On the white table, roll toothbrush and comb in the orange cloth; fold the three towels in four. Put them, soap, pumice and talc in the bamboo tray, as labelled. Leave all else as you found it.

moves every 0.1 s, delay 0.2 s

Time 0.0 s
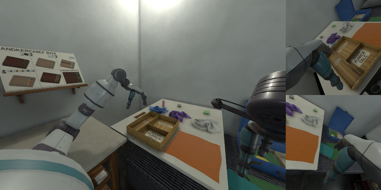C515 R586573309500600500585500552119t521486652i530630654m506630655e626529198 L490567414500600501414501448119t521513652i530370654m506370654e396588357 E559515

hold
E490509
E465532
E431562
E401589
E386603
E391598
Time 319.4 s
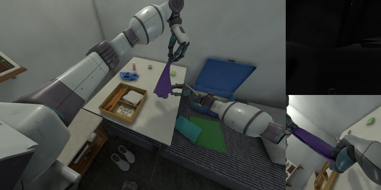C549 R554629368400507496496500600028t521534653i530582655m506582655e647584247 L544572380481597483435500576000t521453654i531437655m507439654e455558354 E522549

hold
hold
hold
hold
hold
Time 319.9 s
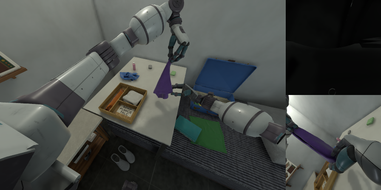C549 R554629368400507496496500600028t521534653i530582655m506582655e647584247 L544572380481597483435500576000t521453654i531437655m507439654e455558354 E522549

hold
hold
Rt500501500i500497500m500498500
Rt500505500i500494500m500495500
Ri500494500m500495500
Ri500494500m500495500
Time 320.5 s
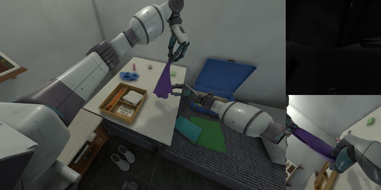C549 R554629368400507496496500600025t521535653i530580655m506580655e647584247 L544572380481597483435500576000t521453654i531437655m507439654e455558354 E522549

Rt500503500i500494500m500495500
Rt500503501i500494500m500495500
Rt500504501i500494500m500494500
Rt500505500i500494500m500494500
Rt500507500i500493500m500494500
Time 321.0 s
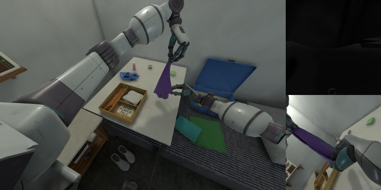C549 R554629368400507496496500600012t521540654i530571655m506573655e647584247 L544572380481597483435500576000t521453654i531437655m507439654e455558354 E522549

Rt500507499i500493499m500494499
Rt500506500i500493499m500494500
Rt500507499m500494499
Rt500503499i500496499m500498500
Rt501515495i499488496m500495497
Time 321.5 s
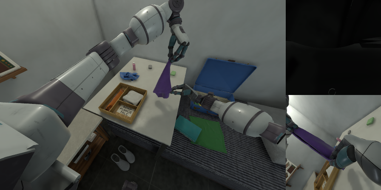C549 R554629368400507496496500600000t521545655i530566656m506564655e647584247 L544572380481597483435500576000t521453654i531437655m507439654e455558354 E522549

Rt502526491i499481493m500492496
Rt504535486i498476489m501490494
Ri498477490m501491495
hold
Rt505531487
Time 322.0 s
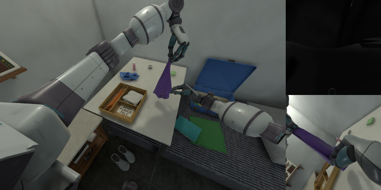C549 R554629368400507496496500600000t520549654i531562655m506562654e647584247 L544572380481597483435500576000t521453654i531437655m507439654e455558354 E522549

hold
hold
hold
hold
hold
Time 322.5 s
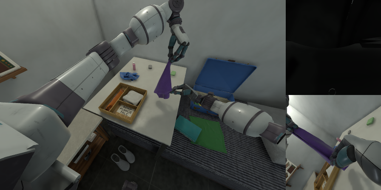C549 R554629368400507496496500600000t519549653i529562655m506562654e647584247 L544572380481597483435500576000t521453654i531437655m507439654e455558354 E522549

hold
hold
hold
hold
hold
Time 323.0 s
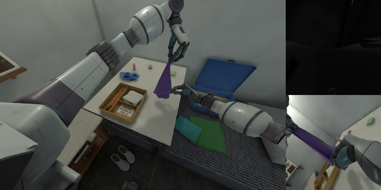C549 R554629368400507496496500600000t519549653i529562655m506562654e647584247 L544572380481597483435500576000t521453654i531437655m507439654e455558354 E522549

hold
R506494500500501497500 L498501502500493500500e487496501
R513489500500503494500 L496503505501486500500e474494501
R516484501500504493500 L493502506501483499500e470497501
R514486500499503493500 L494503505501482498500e471503499
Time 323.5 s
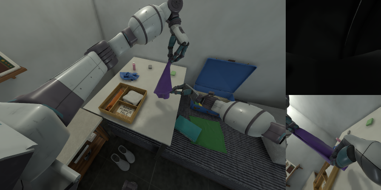C549 R555628368401510497497500600000t519549653i529562655m506562654e647583246 L544573380481597482430500571000t521453654i531437655m507439654e453557354 E522549

R515486501499503493500 L495504506501482498500
R516485502500503493500 L495503507502482499500
R515487502500503493500 L495505506501482499500
R515485502500503493500 L495504507501482498500
R515484503500503492500 L495504508501482498500e476512496
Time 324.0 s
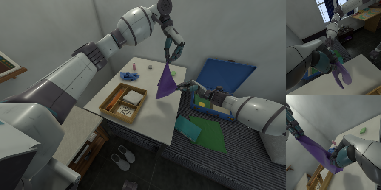C549 R564622369403522503503501600000t519549653i529562655m506562654e653572242 L542575384489597480411499545000t521453654i531437655m507439654e439559354 E522549

R515485504500504490500 L495506508501482498500e478513495
R515484506500504489500 L496508509501482498500
R515482507501503489500 L496507511501483498500
R513485507500503488500 L497510511501483498500
R513485509500503487500 L497511513501482497500
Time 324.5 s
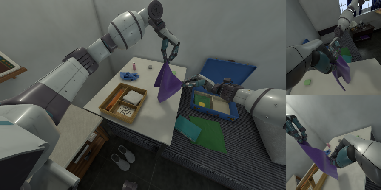C549 R573613372409540510510498599000t519549653i529562655m506562654e657554241 L540579389499598479401502511000t521453654i531437655m507439654e426564351 E522549

R513482511501503486500 L498510513501482497500
R513483511500503486500 L497511514500482497500
R513483510500504486500 L498511513501483497500
R513484510501504485500 L497511513501483497500e481505494
R511486510501503485500 L498510513501483496500e481504494
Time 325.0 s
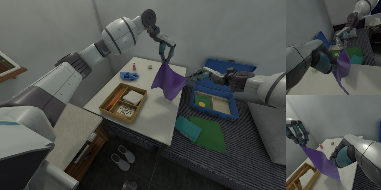C549 R581606377421560516516494599000t519549653i529562655m506562654e656532244 L539584396510598481402506479000t521453653i531437655m507439654e416569348 E522549

R510487511501503485500 L498511513501482496500
R508489511501503485500 L500511513502483495500
R507491511502503485500 L500510513502483495500
R507492511502502485500 L500509513502483495500
R506493511502502485500 L500510513503483495500
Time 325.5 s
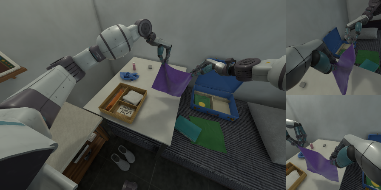C549 R587600382438576522519488597000t519549653i529562655m506562654e650513249 L539589402521597487413513453000t521453653i531437655m507439654e410570346 E522549

R506494511502503485500e477466515 L500510513503483495500
R505494511502503485500e479472513 L500509512503483495500
R506495511502503484500e479476514 L501509512503483495500
R505496510502502485500e482481512 L502509511503484495500
R502496507502501491500e490489506 L501505508502490496500
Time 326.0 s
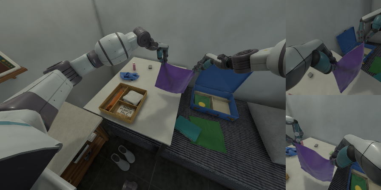C549 R592597389463589528519477596000t519550653i529562655m506562654e638494257 L539594410533594500435523428000t521453653i531437655m507439654e404576342 E522549

Re495496504
R500501499500500499500
hold
R500499500
L500501500500499500500
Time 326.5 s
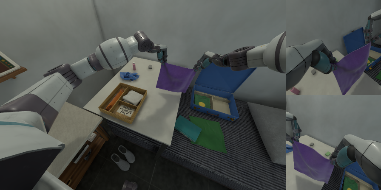C549 R593596391471591530517474595000t519550653i529562655m506562654e635491259 L540595412536593504442526423000t521453653i531437655m507439654e403578341 E522549

L500501500
hold
hold
hold
hold
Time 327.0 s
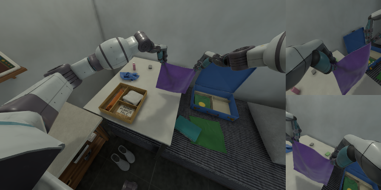C549 R593596391471591530517474595000t519550653i529562655m506562654e635491259 L540595412536593505443526422000t521453653i531437655m507439654e404578341 E522549

hold
hold
hold
hold
hold
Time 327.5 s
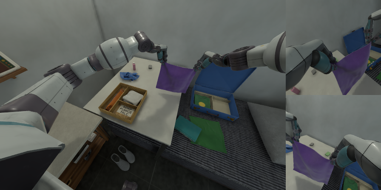C549 R593596391471591530517474595000t519550653i529562655m506562654e635491259 L540595412536593505443526422000t521453653i531437655m507439654e404578341 E522549

hold
hold
hold
hold
hold
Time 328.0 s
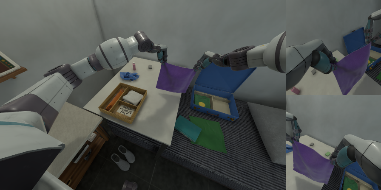C549 R593596391471591530517474595000t519550653i529562655m506562654e635491259 L540595412536593505443526422000t521453653i531437655m507439654e404578341 E522549

hold
hold
hold
hold
hold
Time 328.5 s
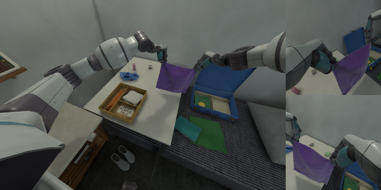C549 R593596391471591530517474595000t519550653i529562655m506562654e635491259 L540595412536593505443526422000t521453653i531437655m507439654e404578341 E522549

hold
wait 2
R502509500 L501511500
R504517499 L502522500
R504523497 L502528498
R502521496 L501524496e497508495
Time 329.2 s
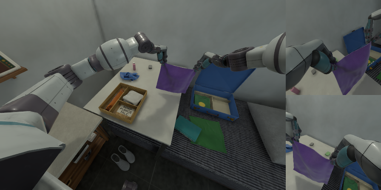C549 R593600391471591530517474595000t519550653i529562655m506562654e636494260 L540600412536593505443526422000t521453653i531437655m507439654e404580341 E522549

R499520490 L498523490e492507494
R495519485 L494520485
R492519481e515520490 L492519481
R492516482e517522486 L492516481
R492517480e516524487 L492516480
